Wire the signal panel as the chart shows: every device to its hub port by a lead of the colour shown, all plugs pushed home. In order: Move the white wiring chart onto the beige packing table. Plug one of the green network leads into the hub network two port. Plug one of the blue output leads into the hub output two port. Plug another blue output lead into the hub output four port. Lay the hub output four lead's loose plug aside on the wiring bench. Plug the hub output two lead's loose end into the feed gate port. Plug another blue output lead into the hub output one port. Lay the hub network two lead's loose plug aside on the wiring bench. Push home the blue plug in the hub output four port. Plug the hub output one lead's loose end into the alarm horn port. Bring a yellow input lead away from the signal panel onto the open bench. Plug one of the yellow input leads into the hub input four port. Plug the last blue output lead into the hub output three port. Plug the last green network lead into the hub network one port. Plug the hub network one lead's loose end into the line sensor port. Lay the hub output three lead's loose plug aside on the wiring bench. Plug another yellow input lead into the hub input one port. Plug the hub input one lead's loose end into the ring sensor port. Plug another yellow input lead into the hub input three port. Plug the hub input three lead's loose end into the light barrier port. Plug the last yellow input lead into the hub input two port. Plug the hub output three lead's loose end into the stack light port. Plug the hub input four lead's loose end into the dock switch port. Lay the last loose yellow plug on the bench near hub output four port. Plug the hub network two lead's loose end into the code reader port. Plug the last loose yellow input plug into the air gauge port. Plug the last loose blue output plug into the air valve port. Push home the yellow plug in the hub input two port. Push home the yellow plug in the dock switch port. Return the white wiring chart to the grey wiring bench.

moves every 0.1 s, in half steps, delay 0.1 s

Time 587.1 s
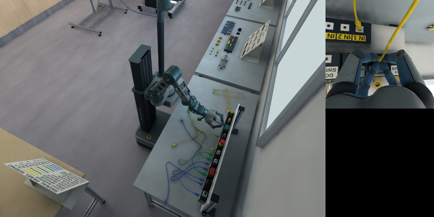C554 R603807441582553479553440560008t500481655i516500655m500508651r491500651e510716474

R521496493
hold
hold
R511496496t500524485i466500474m500474479r526500479
R505498498t500512494i483500490m500488492r513500492
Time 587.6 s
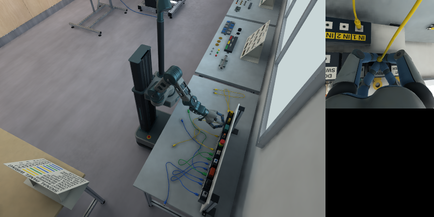C554 R604807440582553479554440559008t500481655i516500655m500508651r491500651e511716474

R503498499t500499500i501500500m500501500r499500500
R500500500t500498500i503500500m500503500r498500500
R500500500t500498500m500502500r497500500
R500500500i501500499
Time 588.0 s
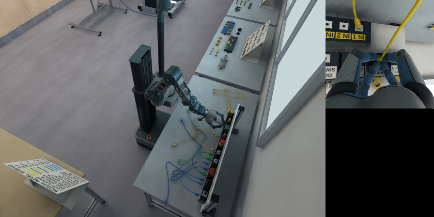C554 R604806441583552479553440560013t500478656i519500655m500510652r490500651e511716474

R497500501
R496500503
R491500505t500500499
R483498507
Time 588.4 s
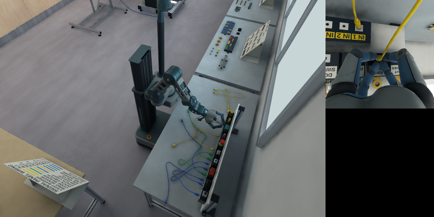C554 R604806441583552479553440560016t500477656i520500655m500512652r488500651e510716474

R477492511
R472486513
R463472517502504501500t500500501i501500501m500505501r496500502
R456458523503510504500t500499502i504500502m500509503r492500504
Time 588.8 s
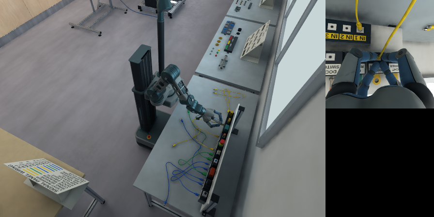C554 R599805443583552479553440560016t500477655i520500655m500512652r487500651e506714476

R454456540504520506500t500498502i505500503m500511504r490500505
R462462555502530510500t500498501m500509504r491500504e430482575
R480476559504536511500i503500501e460496559
R495488556506538510500t500499500m500504501r496500501
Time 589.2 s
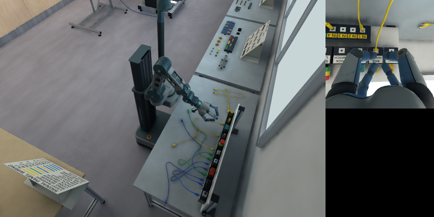C554 R590797450577556469563441551028t500475657i524500657m500522656r478500656e492709489

R511502550506538510500m500502501
R517510548505538512500i501500500
R518510549506538510500e575508514
R521514548508538511500e588508512
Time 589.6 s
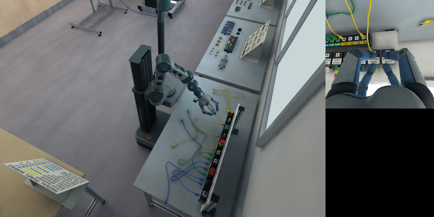C554 R590796461562563453578445529032t500475657i525500657m500525657r475500657e497710495

R529520545509538509500e598512519
R533524547507538508500e603516526
R534524545507538508500e603518530
R538526541510538507500e600520533
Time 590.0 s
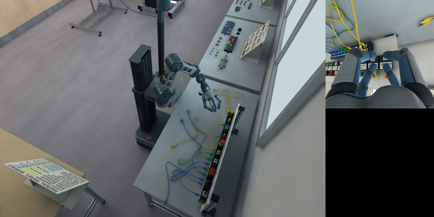C554 R594800471544570443586449503032t500475657i526500657m500525658r474500657e515712498

R539528534511538505500
R541530531511536505500
R541530526511536505500
R542530523512536503500
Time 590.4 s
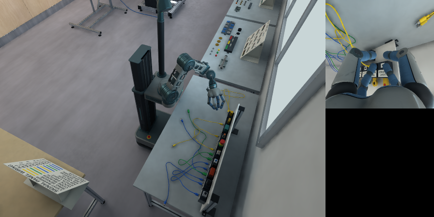C554 R602806478524576439585454475032t500475657i526500657m500525658r474500657e535717505

R547534518510536503500
R550538516510536503500
R560544514511534501500
R566550510510534498500
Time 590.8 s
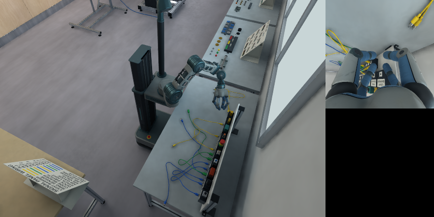C554 R611814483505581441576459449032t500475657i526500657m500525658r474500657e554725510

R570556503507534499500
R569558496505530498500
R560550491504520497500
R543536490501512498500
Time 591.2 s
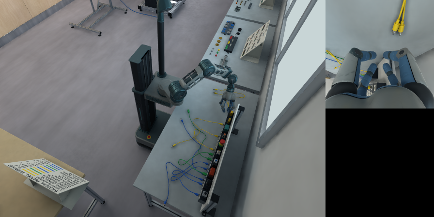C554 R626826484491584447560462430032t500475657i526500657m500525658r474500657e575738513

R523518493501506498500
hold
hold
hold
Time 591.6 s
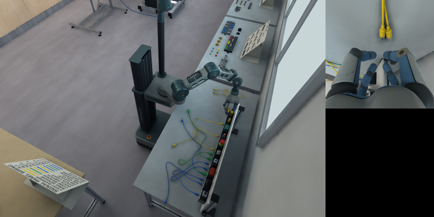C554 R631831482488585448555463426032t500475657i526500657m500525658r474500657e582744514

R504520495
R508538493e509530495
R507542495
R504534502
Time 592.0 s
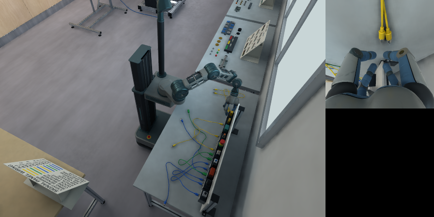C554 R632835482488585448556463426032t500475657i526500657m500525658r474500657e583747513

R502522510501498498500
R503510517
R505502522
R507500528
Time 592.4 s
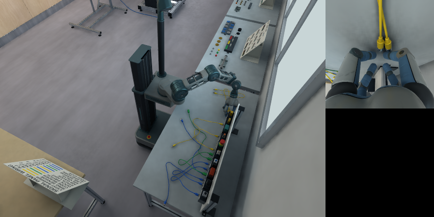C554 R633840483489585448556462426032t500475657i526500657m500525658r474500657e584750514

R507500528
R505500527
R503500526
R498500523i501500501
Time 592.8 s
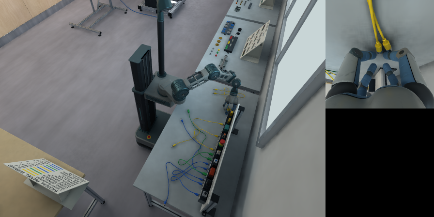C554 R634840489489585449556463426032t500475657i525500657m500525658r474500657e585750518

R487500518500506500500
R478500514499512502500
R472500513497516501500
R471500515496518500500
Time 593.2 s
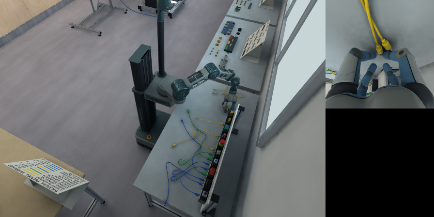C554 R632840493486585449553462424032t500475657i526500658m500525658r474500657e584750520

R469500514496518503500
R469502514496518505500i501500500
R471502515496518503500
R473498514495518502500
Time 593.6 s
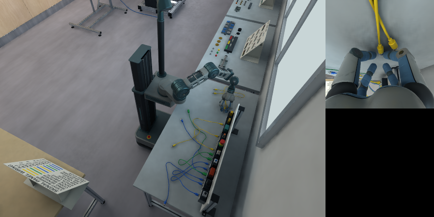C554 R625840496479583449543460419032t500475657i526500658m500525658r474500657e584750522

R485486508494514504500
R499472506493508505500
R510464507490508506500
R513462511488508507500
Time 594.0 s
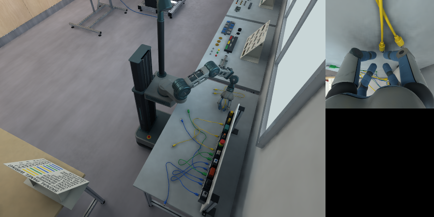C554 R622836498472581448535458416032t500475657i526500658m500525658r474500657e586750526

R516468512488508507500
R514476513488508507500
R507488508491506505500
hold
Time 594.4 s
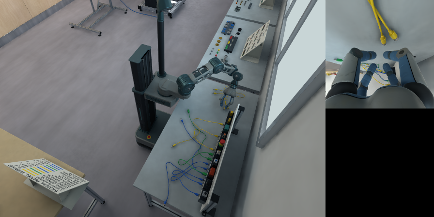C554 R624829500465575444532453418032t500475657i526500658m500525658r474500657e595749535

hold
hold
hold
hold
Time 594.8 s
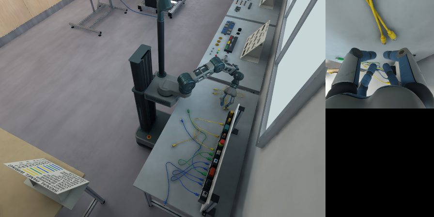C554 R625829501464573443531452418032t500475657i526500658m500525658r474500657e597750537

hold
hold
hold
hold
